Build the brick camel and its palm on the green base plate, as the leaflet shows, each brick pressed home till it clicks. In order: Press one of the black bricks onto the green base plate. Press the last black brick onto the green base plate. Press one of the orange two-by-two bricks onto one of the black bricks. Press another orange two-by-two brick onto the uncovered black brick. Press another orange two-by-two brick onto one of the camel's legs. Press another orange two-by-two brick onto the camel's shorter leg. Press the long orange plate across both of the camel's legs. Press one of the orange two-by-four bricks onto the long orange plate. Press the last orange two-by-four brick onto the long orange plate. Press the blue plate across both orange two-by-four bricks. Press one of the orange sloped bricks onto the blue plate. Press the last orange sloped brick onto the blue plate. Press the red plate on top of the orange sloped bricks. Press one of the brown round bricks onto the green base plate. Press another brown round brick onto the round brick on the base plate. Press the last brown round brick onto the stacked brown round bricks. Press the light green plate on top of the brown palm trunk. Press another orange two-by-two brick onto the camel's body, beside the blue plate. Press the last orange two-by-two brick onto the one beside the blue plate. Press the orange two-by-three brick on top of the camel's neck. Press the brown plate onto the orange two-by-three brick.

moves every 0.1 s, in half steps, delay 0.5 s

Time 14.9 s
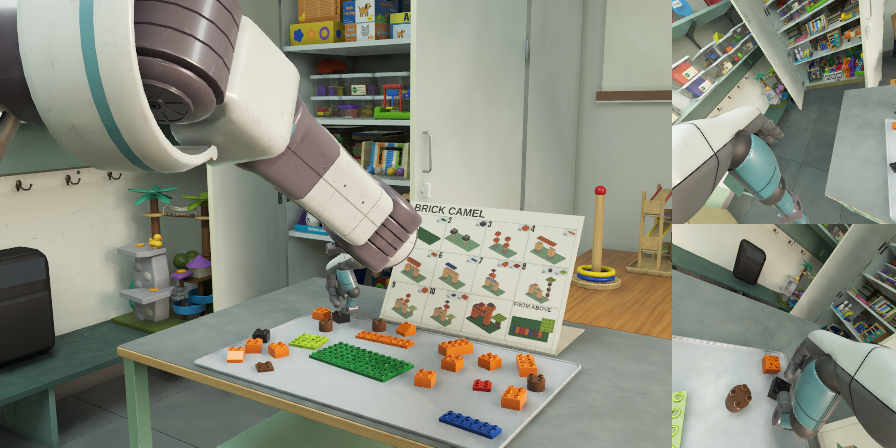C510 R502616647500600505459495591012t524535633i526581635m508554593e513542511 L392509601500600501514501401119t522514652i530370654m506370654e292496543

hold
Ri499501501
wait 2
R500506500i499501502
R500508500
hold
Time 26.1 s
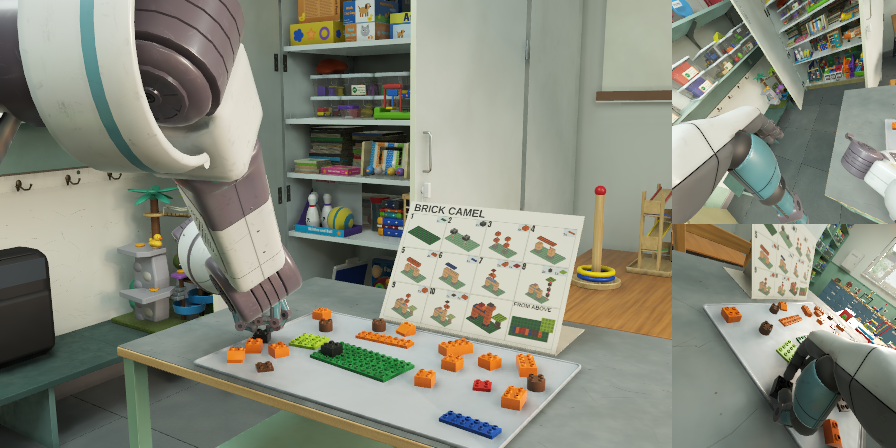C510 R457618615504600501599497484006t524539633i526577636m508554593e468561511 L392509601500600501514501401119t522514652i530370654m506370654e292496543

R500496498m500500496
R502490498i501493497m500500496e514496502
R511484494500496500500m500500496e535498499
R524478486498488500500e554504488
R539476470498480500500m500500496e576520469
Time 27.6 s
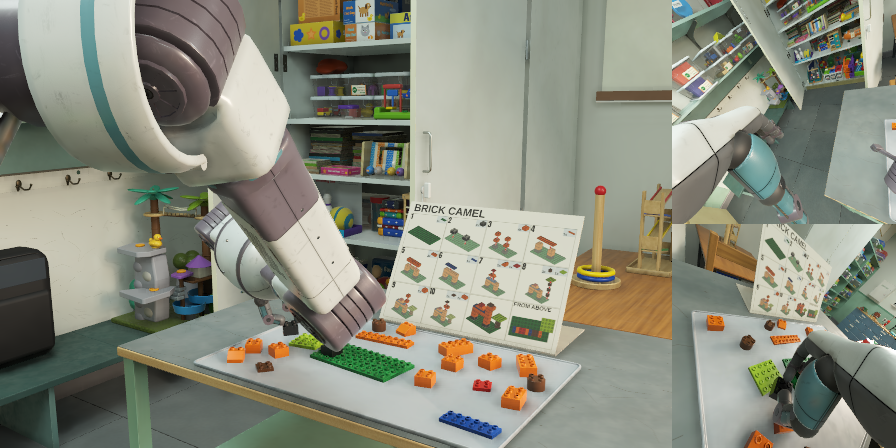C510 R477610599507600500598493520007t524538633i527576635m509556579e506569491 L392509601500600501514501401119t522514652i530370654m506370654e292497543

R571510444499464496500e594474411
R566514449498468498500e584472416
R557516456500472498500e570472424
R543518468500478498500e551476441
R528526476500484500500
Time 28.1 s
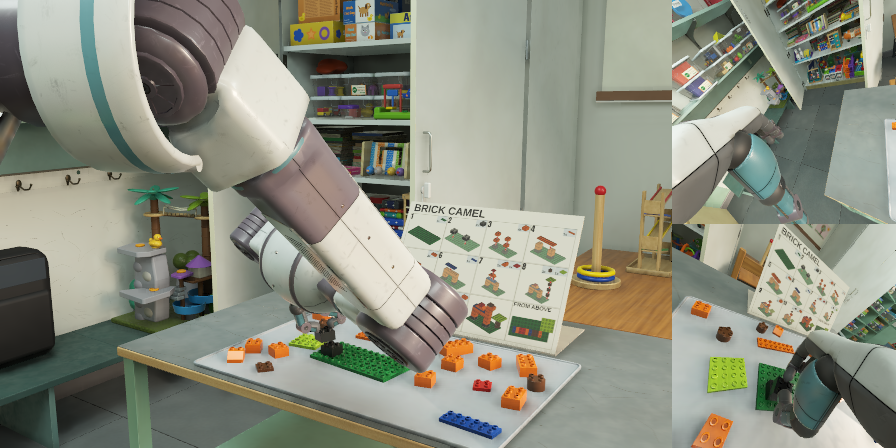C510 R494609586511599501588490547007t524538633i527575635m509556579e527567475 L392509601500600501514501401119t522514652i530370654m506370654e292496543

R516522486500492500500
hold
R502504498
hold
hold
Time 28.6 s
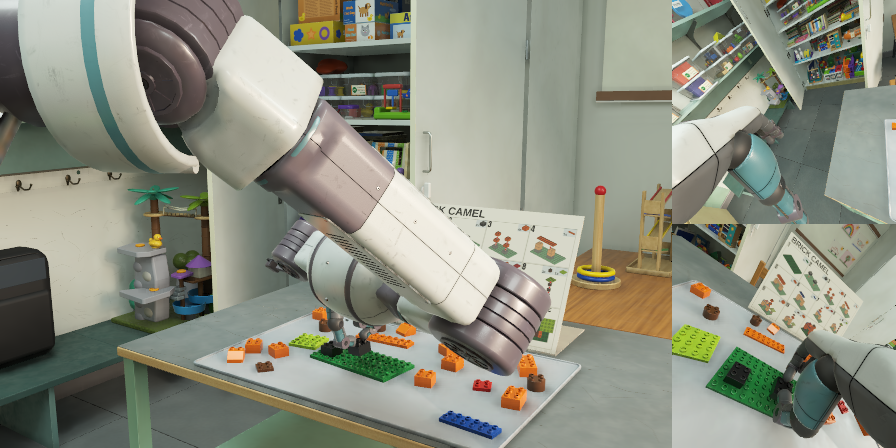C510 R510613574514599503570488570007t524538633i527575635m509556579e548560454 L392509601500600501514501401119t522514652i530370654m506370654e292497543

R500504500500498500500
R502508500
R502508498
R502504500
R502502500
R504502501500500502500
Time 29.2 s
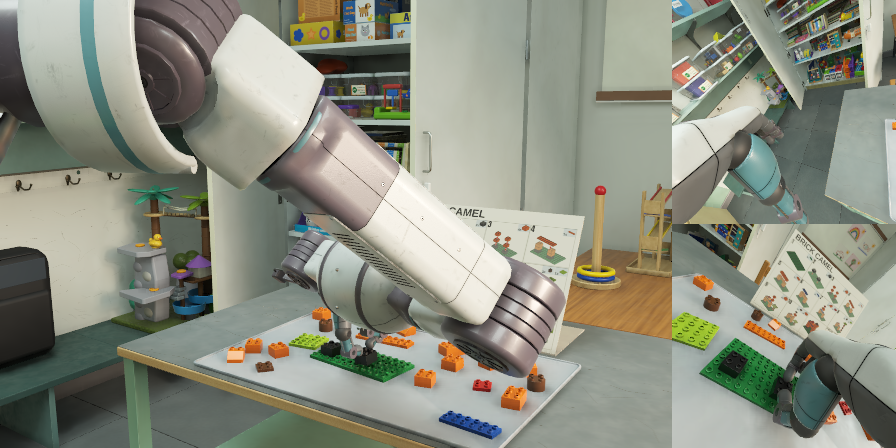C510 R512615573514599504569488572007t524538633i527575635m509556579e548560452 L392509601500600501514501401119t522514652i530370654m506370654e292497543

R508504499499500506500
R510504500498500510500
R508502501500500512500
R506504501500500512500
R504508501500500510500
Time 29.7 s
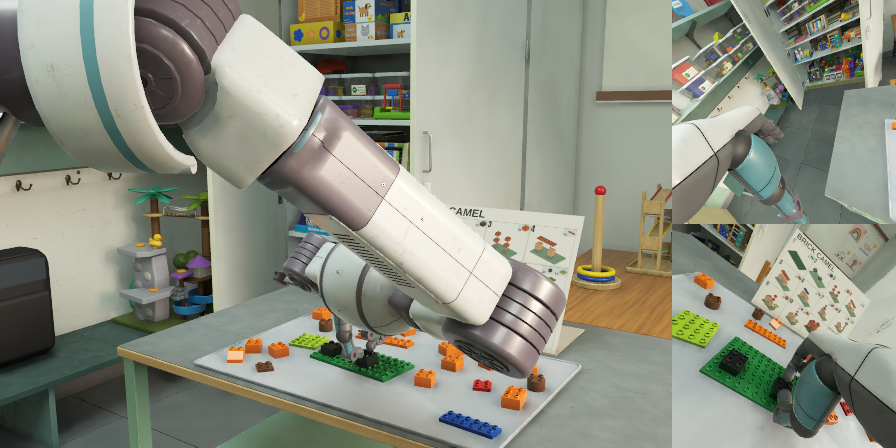C510 R512616573514599504568488572007t524538633i527576635m509556579e549560452 L392509601500600501514501401119t522514652i530370654m506370654e292496543

R502514500499500508500
R502520498499500504500
R500524498
R500530498
R500536498
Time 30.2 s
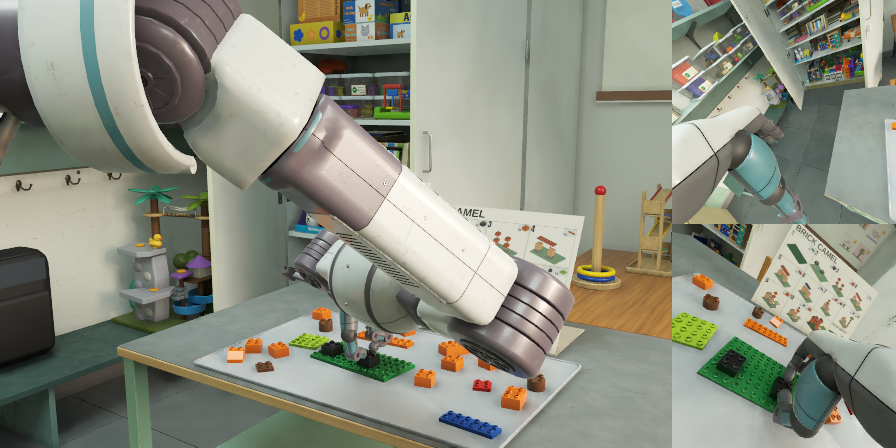C510 R513617573506600504569493572007t524538633i527575635m509556579e550559450 L392509601500600501514501401119t522514652i530370654m506370654e292497543

R500536498
hold
hold
hold
R500518500t501505500i501495500e502498502
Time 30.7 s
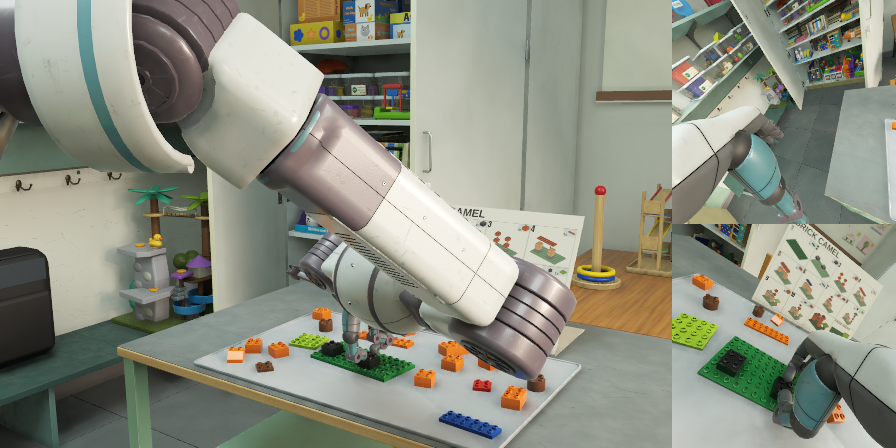C510 R513618573502600504569495572008t524538632i527576634m509556579e550559449 L392509601500600501514501401119t522514652i530370654m506370654e292496543

R500502500t500502500i500498500
R500496500t500499500i500500499
R500492500i500501499
R500482500t500498500i500502500
R504474501502500500500t500499500
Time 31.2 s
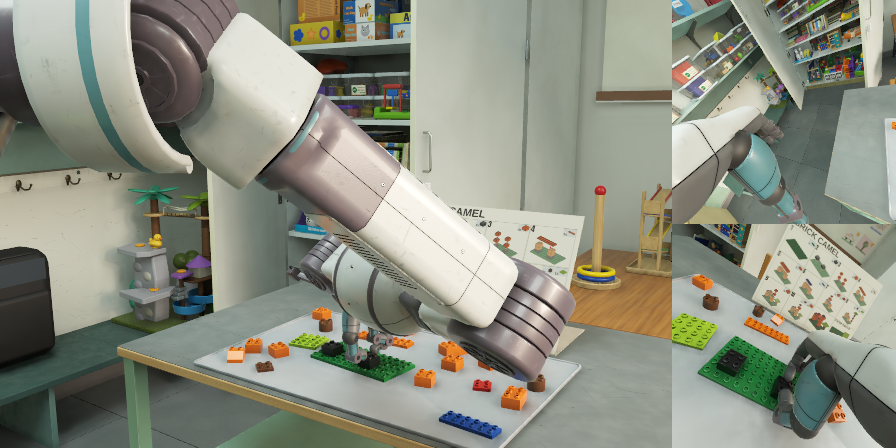C510 R513618573502600504569495572008t524538631i527576633m509556579e550559449 L391509601500600501514501401119t522514652i530370654m506370654e292497543

R524474500i500503501m500499505
R549478499500498500500t500499501i499503501m500498509
R575488499500496500500m500498509e534464475
R591498500500494500500m500500508e537460471
R600504497t500499501i500501501m500501506e535460469
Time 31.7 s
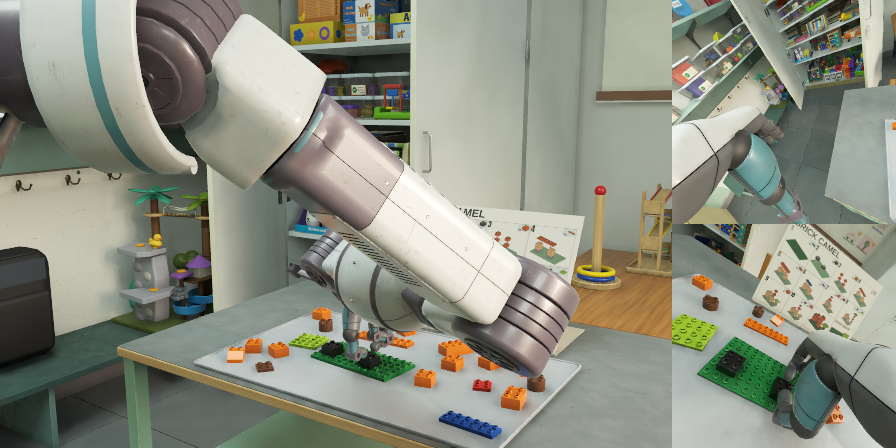C510 R514616573502600503569496572009t524537631i527577633m509556579e551558449 L392509601500600501514501401119t522514652i530370654m506370654e292497543

R598506497500494500500e531464470
R597506499500494500500e529466472
R593510498500494500500m500500501e524472477
R575520499e515484484
R551530498500498500500
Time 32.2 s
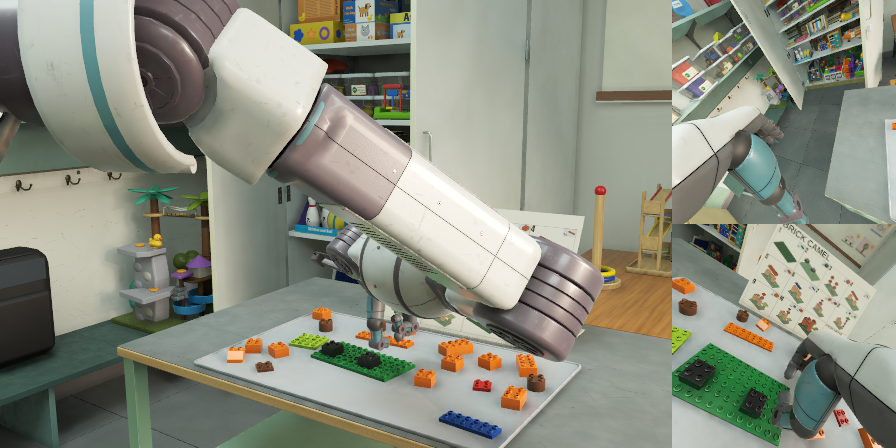C510 R527612573502600504567495574011t524536632i526580634m509554588e557551445 L392509601500600501514501401119t522514652i530370654m506370654e292496543

R525532498
R508524499
R498514500
hold
hold
